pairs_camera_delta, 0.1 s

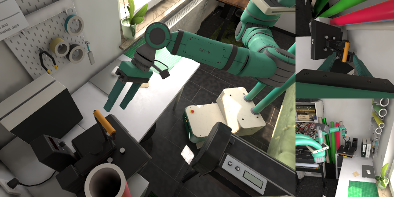R -112 27 603, -52 78 35, -51 5 -86, 71. Camera 985, 5 -56 -83

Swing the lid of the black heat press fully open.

position x=-5 y=+3 z=+0 rotation rx=-1.0 ry=+0.0 rz=+1.1
